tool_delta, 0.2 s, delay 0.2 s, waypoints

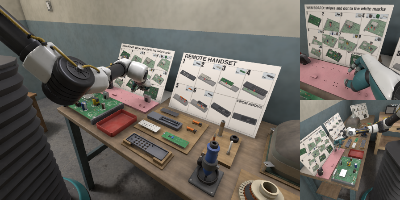R -79 368 807, -45 82 36, 63 0 77, 11, tips 15 28 125, 16 65 125, 7 43 72, -10 40 66, -21 39 59. Base. Camera 465, 0 48 88, 100 0 0

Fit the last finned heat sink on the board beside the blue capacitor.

R440547468501496498499t500501499i500500500m500500501r500500500l500500500 B500500500
